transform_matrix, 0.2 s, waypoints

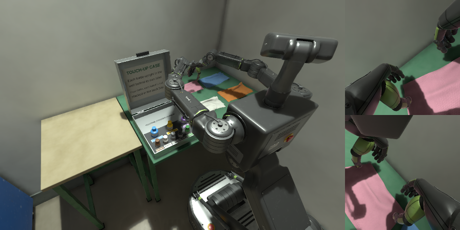R 696 -135 861, 2 7 -100, 94 35 4, 58, tips 15 10 124, 21 83 125, 3 83 126, -13 84 122, -28 87 109. L 700 35 860, 3 6 -100, -100 -7 -3, 55, tips 15 -12 124, 21 -82 125, 4 -82 125, -12 -82 122, -28 -84 109. Base. Camera -213 531 1497, 65 -34 -68, -47 -88 -1
right matrix: -0.350 0.937 0.016 0.696 0.935 0.348 0.075 -0.135 0.064 0.041 -0.997 0.861; gripper: 0.058; thumb: 0.015 0.010 0.124; index: 0.021 0.083 0.125; middle: 0.003 0.083 0.126; ring: -0.013 0.084 0.122; little: -0.028 0.087 0.109
left matrix: 0.071 -0.997 0.027 0.700 -0.995 -0.070 0.065 0.035 -0.062 -0.031 -0.998 0.860; gripper: 0.055; thumb: 0.015 -0.012 0.124; index: 0.021 -0.082 0.125; middle: 0.004 -0.082 0.125; ring: -0.012 -0.082 0.122; little: -0.028 -0.084 0.109
base: 0.000 0.000 0.000

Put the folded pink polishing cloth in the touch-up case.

right matrix: -0.347 0.937 -0.033 0.702 0.935 0.348 0.065 -0.129 0.073 -0.009 -0.997 0.843; gripper: 0.062; thumb: 0.015 0.008 0.124; index: 0.021 0.085 0.125; middle: 0.004 0.085 0.126; ring: -0.013 0.086 0.122; little: -0.028 0.088 0.109
left matrix: 0.085 -0.996 -0.031 0.710 -0.994 -0.087 0.060 0.033 -0.062 0.026 -0.998 0.842; gripper: 0.056; index: 0.021 -0.083 0.125; little: -0.028 -0.085 0.109
